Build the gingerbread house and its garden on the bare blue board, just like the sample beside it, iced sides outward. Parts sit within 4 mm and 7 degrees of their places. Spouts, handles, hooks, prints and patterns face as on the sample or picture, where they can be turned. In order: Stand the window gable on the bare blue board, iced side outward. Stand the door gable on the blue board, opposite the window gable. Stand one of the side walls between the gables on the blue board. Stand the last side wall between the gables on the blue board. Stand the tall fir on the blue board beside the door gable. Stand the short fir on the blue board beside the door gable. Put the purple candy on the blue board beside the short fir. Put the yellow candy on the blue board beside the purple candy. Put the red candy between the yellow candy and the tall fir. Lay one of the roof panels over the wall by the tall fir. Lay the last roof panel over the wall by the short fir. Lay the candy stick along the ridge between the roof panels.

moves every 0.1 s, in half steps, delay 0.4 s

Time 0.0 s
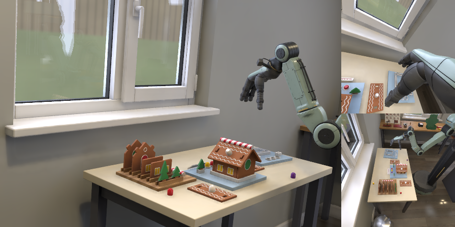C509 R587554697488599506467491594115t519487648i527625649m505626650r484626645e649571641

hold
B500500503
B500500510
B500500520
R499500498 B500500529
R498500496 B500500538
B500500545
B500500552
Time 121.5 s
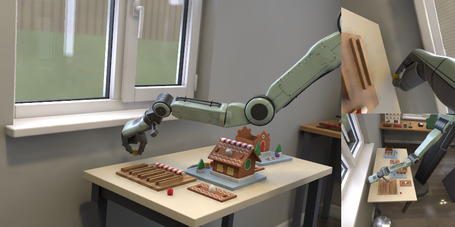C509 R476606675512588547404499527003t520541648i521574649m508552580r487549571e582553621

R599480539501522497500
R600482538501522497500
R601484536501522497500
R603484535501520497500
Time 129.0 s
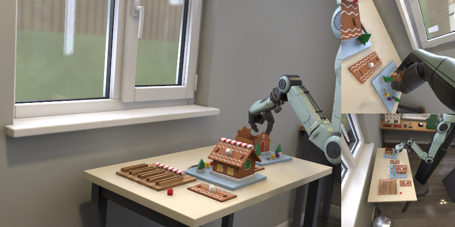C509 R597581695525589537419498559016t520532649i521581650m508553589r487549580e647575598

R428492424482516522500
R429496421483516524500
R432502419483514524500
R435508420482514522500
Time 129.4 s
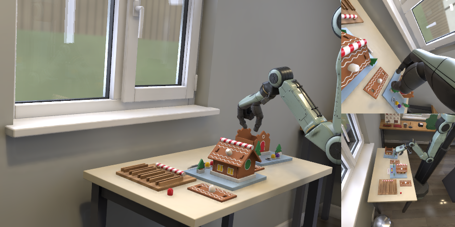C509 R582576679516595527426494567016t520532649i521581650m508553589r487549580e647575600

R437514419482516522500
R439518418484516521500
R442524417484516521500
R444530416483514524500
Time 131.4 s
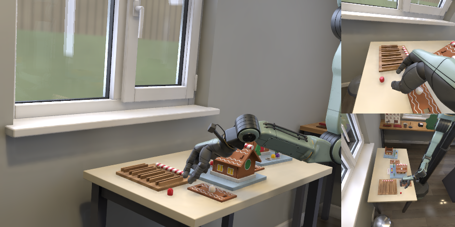C509 R521609598453587486472500596016t520532649i521581650m508553590r487549580e641575603

R497502499
hold
hold
R492508497
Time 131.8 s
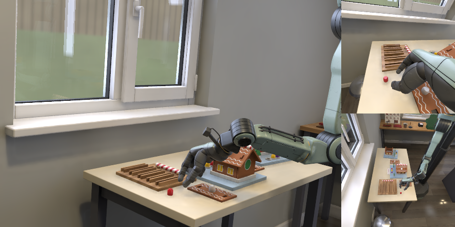C509 R518611598453587486472500596016t520532649i521581650m508553589r487549580e639575603

R483516493499500498500
R476518492
R474518492
R474518492
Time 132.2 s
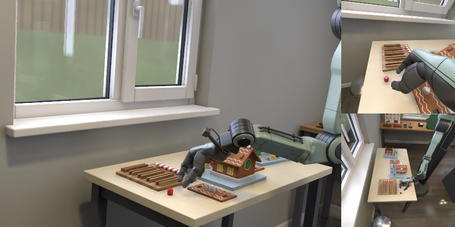C509 R518611598453587486472500596016t520532649i521581650m508553589r487549580e639575603

R477516493
R481514493
R484510494
R490506498
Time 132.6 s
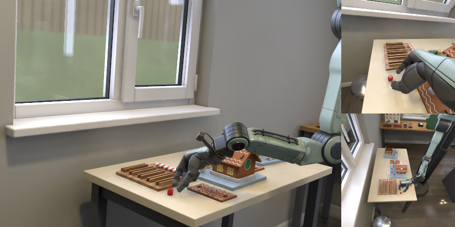C509 R514615596454588486472500596016t520532649i521581650m508553589r487549580e634574601

hold
hold
hold
Rt500503500i500498500
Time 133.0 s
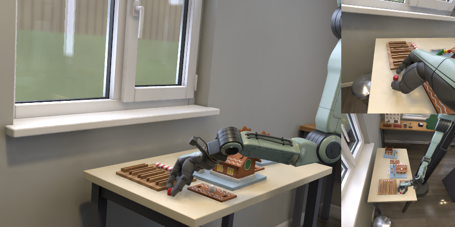C509 R509618594454588486472500596016t520532649i521581650m508553589r487549580e630574600

Rt500505500i500496500
hold
Rt499504500i500496500
Rt499504500i500496500
Ri500496500
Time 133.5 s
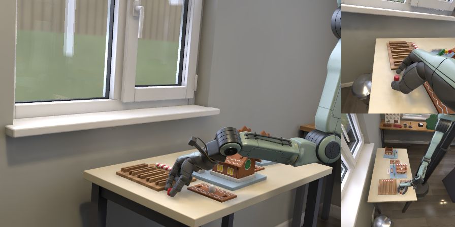C509 R509618594454587486472500596014t520533649i521580650m508553589r487549580e630574600

Rt500504500i500496500
Rt500501500i500499500
Rt501505498i501495498m500500498r500500498
Rt501509497i501491497m500500496r500500496
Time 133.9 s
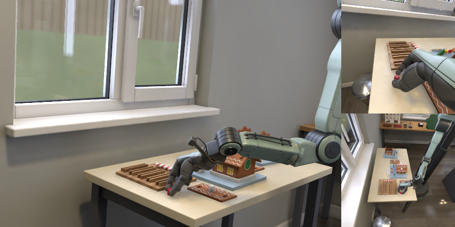C509 R509618594454587486472500596007t519538649i521576650m508553590r487549580e630574600

R500494500t501511497i501490497
R500484500m500500496r500500497
R500470500m500500496r500500497
R500458504m500500496r500500497
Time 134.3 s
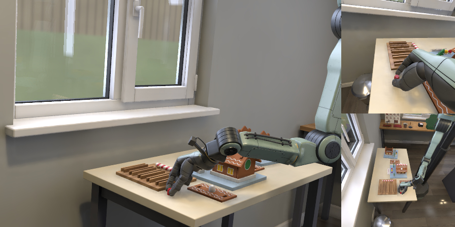C509 R509618594454587486472500596004t519540648i521574650m508553589r487549579e630574600

R500446518m500500496r500500497
R501434539m500500496r500501497
R509432560500502500500
R519438577500504500500m500500497r500501497
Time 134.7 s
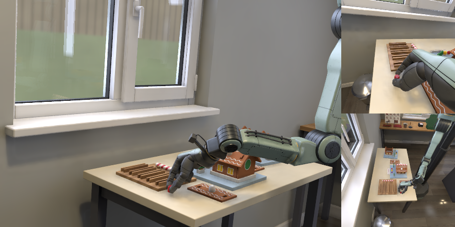C509 R509613595454587486472500596003t519541648i521574650m508553583r487549574e629574600

R528448586500504500500m500500497r500501497
R536456589500504500500
R541464591501504502500m500501498r500501498
R546470591503504501500
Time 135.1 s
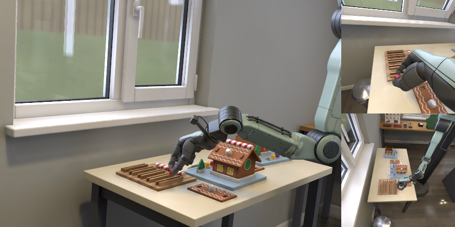C509 R510601603453587486472500596004t519541648i521574650m508553579r487550571e630574601

R550474589502504499500
R553476588502506499500
R556480589
R558484588500504500500
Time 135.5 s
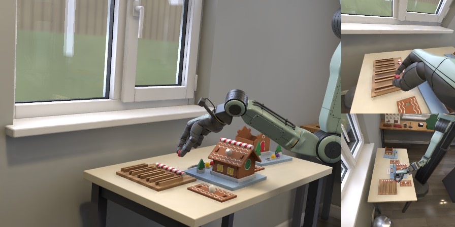C509 R517591622453587487475501597004t519541648i521574650m508554576r487551568e635575604

R561484586500506500500
R565486584
R564488582502504499500
R566492582502504499500
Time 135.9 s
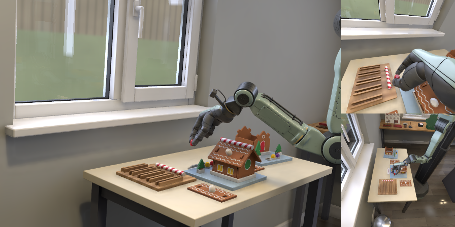C509 R530585644453587489478501597004t519541648i521574650m508554575r487551567e644575604

R568494581
R569494578
R569494574
R570498573502502499500
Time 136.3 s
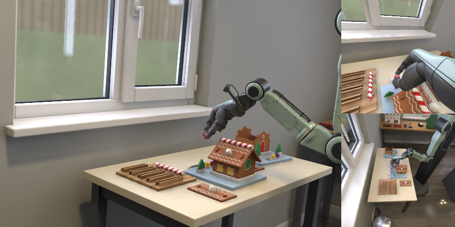C509 R542583661452587489480501598004t519541648i521574650m508554575r487551567e647575602

R570500573
R572500572
R576502570
R579508567
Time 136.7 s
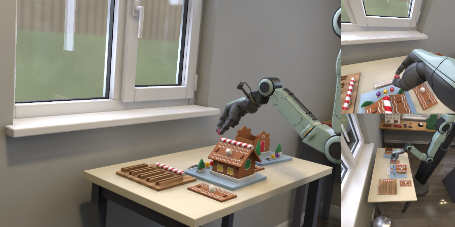C509 R560581680452587490481501598004t519541648i521574650m508554575r487551567e646575600

R580510566
R582512565
R585516561
R588522558
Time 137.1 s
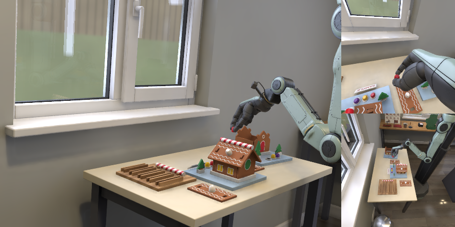C509 R574581694452587490481500598004t519541648i521574650m508554575r487551567e644575602

R587530552
R585542543
R578552533
R564562523
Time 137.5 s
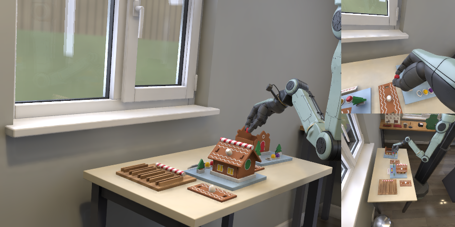C509 R594585710452587491481500598004t519541648i521574650m508554575r487551567e642575610

R547568511
R528564502
R511554499
R504540498
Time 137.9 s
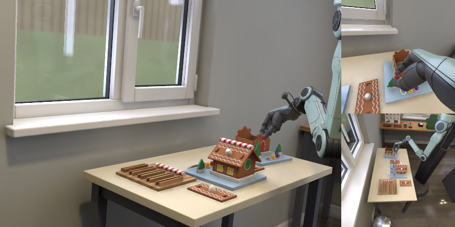C509 R613595719452587491481500598004t519541648i521574650m508554575r487551567e644574614

R502528499
R500516500
R500510500
R499506498
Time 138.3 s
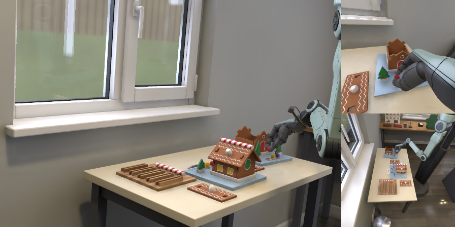C509 R618607720452587491481500598004t519541648i521574650m508554575r487551567e644575612

R500504500
hold
R500500500
hold
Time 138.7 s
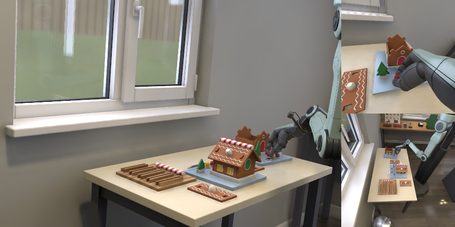C509 R618611720452587491481500598004t519541648i521574650m508554575r487551567e644575611

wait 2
R497502499500500504500
R496506497501500506500
R499510498
R502510499
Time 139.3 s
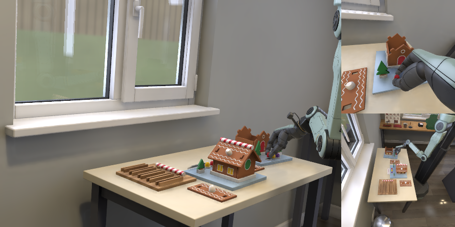C509 R618612720452588491482500598004t519541648i521574650m508554575r487551567e644575611

R500510500
R499510498
hold
hold
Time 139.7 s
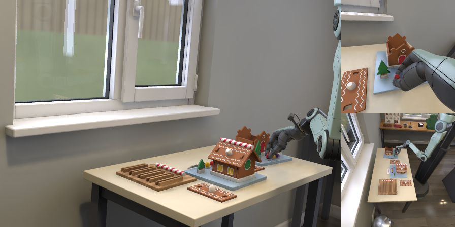C509 R618613719450586491482499598004t519541648i521574650m508554575r487551567e644575611

Rt502509497
Rt501504499i501496499
Rt500499500i500501500
hold
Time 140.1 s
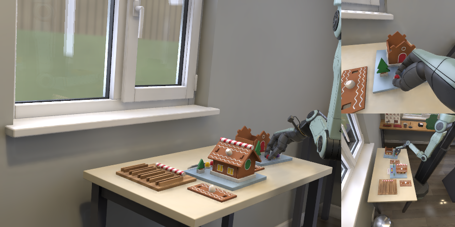C509 R618615719450586491481499598004t519541648i521574650m508554575r487551567e644575610

Rt500499500
Rt500499500i500501500
Rt500498500i500502500
Rt500493500i499506500m500500502r500499502
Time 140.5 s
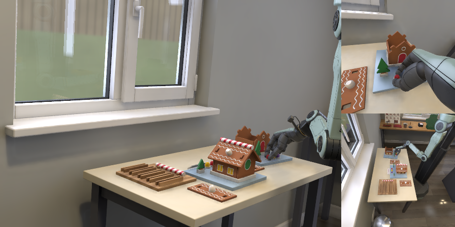C509 R618614719450586491482499598005t519540648i521575650m508554575r487551567e644575610

Rt500492500i499506500r500498506
Ri499504500m500498508r500499508
Rt501497500i500501500m500498510r500499507
Rm500499508r500499506
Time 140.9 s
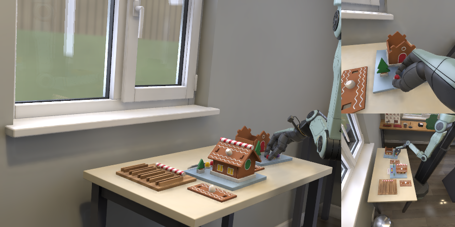C509 R617614719450586491482499598009t519538648i521577650m508554575r487551567e644575610

Rm500501504r500499504
R503492501m500500503
R505480502m500500503r500500502
R506468499r500500501
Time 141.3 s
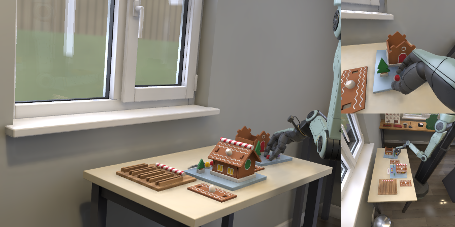C509 R617614719450586491482499598017t519531648i520582650m508552583r487549575e644575610

R506460495
R498452481500502500500
R485450460501504497500
R465460441500508496500
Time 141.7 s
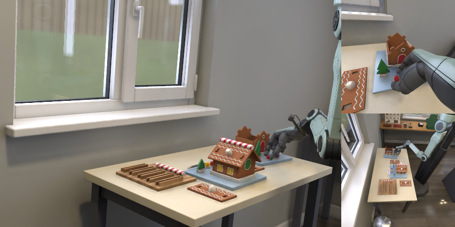C509 R618612719450586492482499598017t520531648i520582650m508552589r487548579e644575611

R446474433498512496500
R432492437499514498500
R427510449499514498500
R429522463499510498500
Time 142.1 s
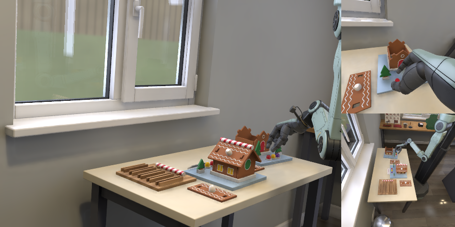C509 R617601713451587493484499599018t520531648i520582650m508552589r487548580e643575603

R434528474
R443528483500502500500
R455528489
R468524493
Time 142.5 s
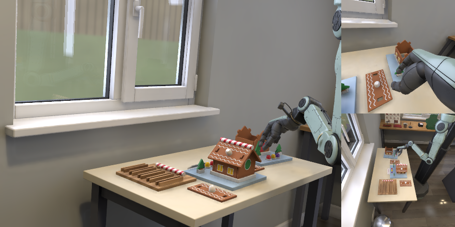C509 R604600702453588497494500600018t520531648i520582650m508552589r487548580e644574591

R483520497
R493516499
R497510499
R498506501
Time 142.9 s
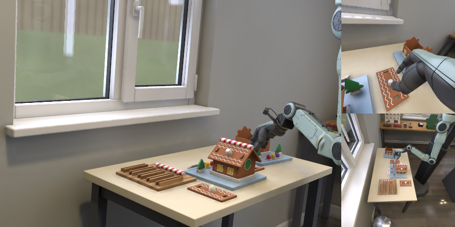C509 R590607697454589498496500600018t520531648i520582650m508552589r487548580e648573588

R498506501
hold
hold
hold
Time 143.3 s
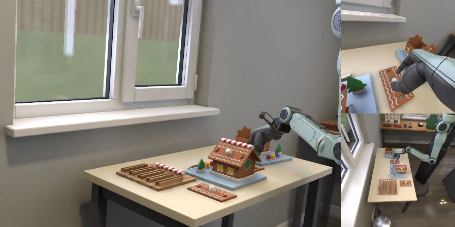C509 R589610697453588498496500600018t520531648i520582650m508552589r487548580e649573588

R499508498
R497516499
R496520500
R496522500
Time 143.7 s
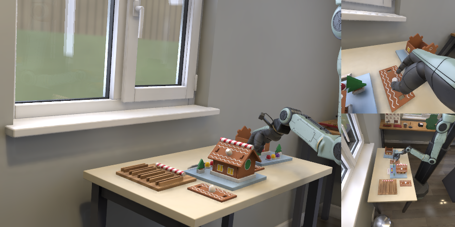C509 R588611697453588498496500600018t520531648i520582650m508552589r487548580e649573588

R496518500
R497514499
hold
R500502500
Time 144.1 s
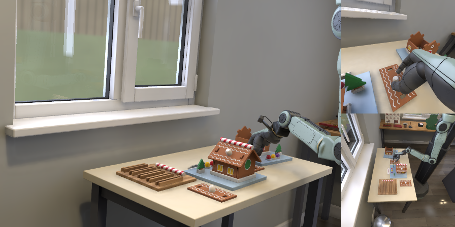C509 R588615697453588498496500600018t520531648i520582650m508552589r487548580e649573587

hold
hold
Rt500501500i500498500
Rt500504500i500495500
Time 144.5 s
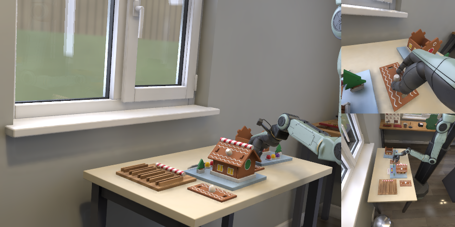C509 R587617697453588498496500600017t520531648i520582650m508552589r487548580e649573587

hold
Rt499504500i500495500
Rt500503500i501495500
Rt500503500i501495500
Rt500503500i500499500
Rt500499500i500499500
Rt500504499i501494498m500500499r500500499
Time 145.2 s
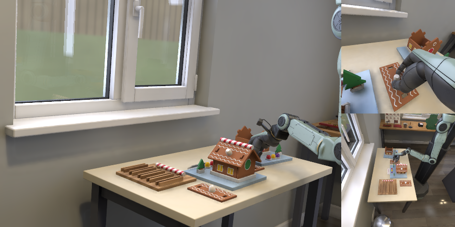C509 R587617697453588498496500600011t520535648i521577650m508552589r487548580e649573587

Rt500508498i501489497m500500496r500500496
R500498500t501512497i502487496
R500488500t501512497m500500496r500500496
R500476500t501513497m500500496r500500497
R499464503m500500496r500500497
R497452508504502498500m500500496r500500497
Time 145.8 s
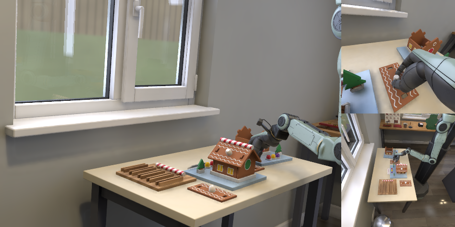C509 R587617697453588498496500600007t520536648i521572650m508553586r487549576e649573587

R495438518512504492500m500500496r500501497
R491428528519504484500
R490428538524504480500m500500497r500501497
R489432547526506476500
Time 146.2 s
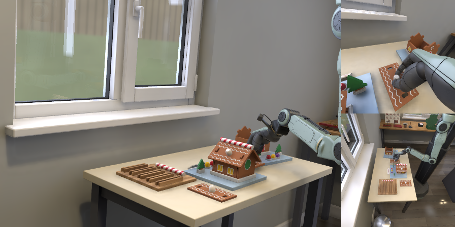C509 R587609698454589500497499600006t519537648i522572650m508553581r487549572e649573588

R490438554525506474500m500501498r500501498
R491444560525506474500
R494452567525506473500t502511497m500501499r499502499
R498462570525506473500
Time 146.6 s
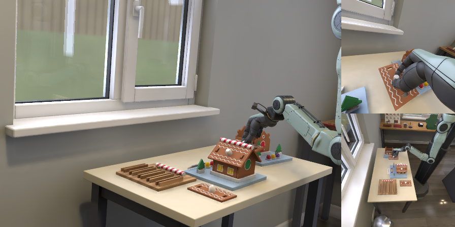C509 R586594707467593517499482598006t519538648i522572650m508553577r487550569e648574595

R504478569521506474500
R511494565518506478500
R518508556514504482500
R521520543508502489500
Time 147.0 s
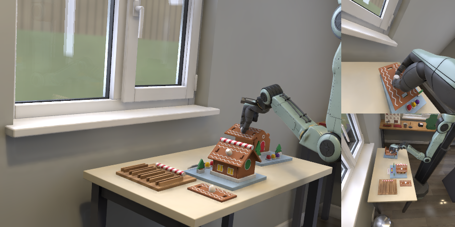C509 R585583722488593535498464593006t520538648i522572650m508554576r486552568e641575607

R519524526505502496500
R514520515
R510514506
R506508504
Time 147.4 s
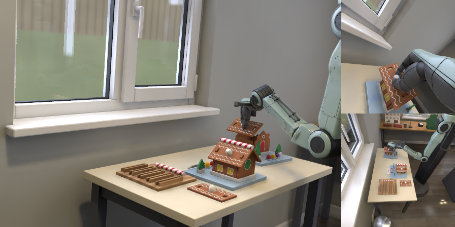C509 R589584735501590544496456590006t520538648i522572650m508554576r486552567e637574613

R504506503
R503504501
hold
hold
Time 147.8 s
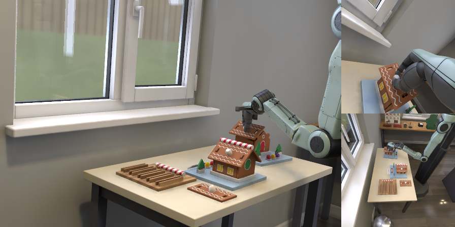C509 R591587737502589545496455589006t520538648i522572650m508554576r486552567e638574613

hold
R499500503498500496500
R496502506496504491500
R497504508497506490500
R501504506
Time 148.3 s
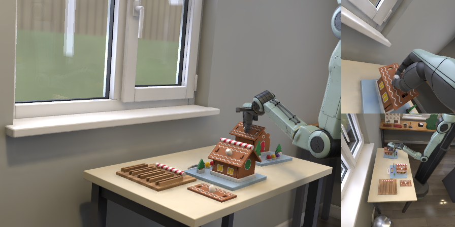C509 R592588737502589545496455589006t520538648i522572650m508554576r486552567e638574613

R506508504
R506506504
R506506504
R504508505
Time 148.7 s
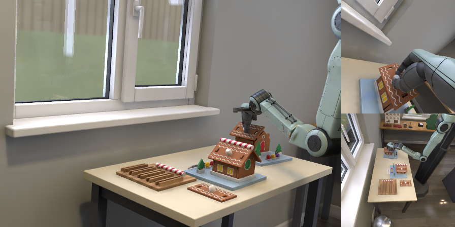C509 R592589739508590544496457590006t520538648i522572650m508554576r486552567e636574616

R504508505
R506508504
R505506502
hold
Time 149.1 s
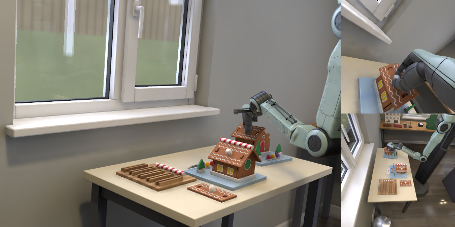C509 R593590740508590544496457590006t520538648i522572650m508554576r486552567e636574616

hold
R500500500
R500500500
hold
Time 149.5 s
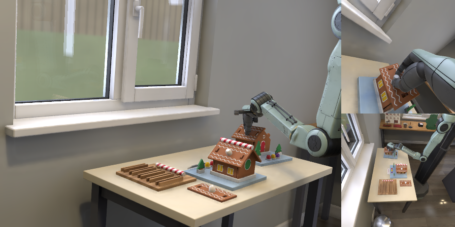C509 R594591740508590544496456590006t521538648i522572650m508554576r486552567e636574615

hold
Rt500510497i501491497
Rt500504499i500496499
Rt500499500i500501500
hold
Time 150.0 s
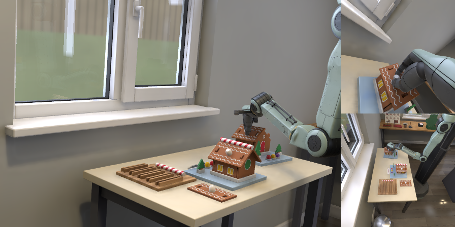C509 R594591740508590544496457590006t521538648i522572650m508554576r486552567e636574616

Rt500499500
Rt500499500i500500499
Rt500497500i500502500
Rt499494500i499507500m500500502r500499502
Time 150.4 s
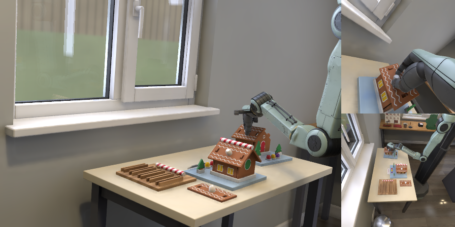C509 R594591740508590544496457590008t521537648i521574650m508554576r486552567e636574616

Rt499494500m500498505r501497507
Rt499497500m500497507r501497508
Rm500499507r500498508
R498492496m500501505
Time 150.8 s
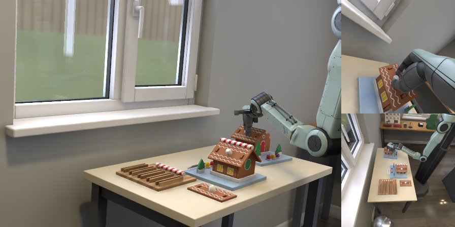C509 R594591740508590544496457590011t521534648i521576650m508554576r486552568e636574615

R493482490m500501505r500500503
R487470477m500500503r500500502
R480460463498500501500m499500503
R473460440497502504500r500500501
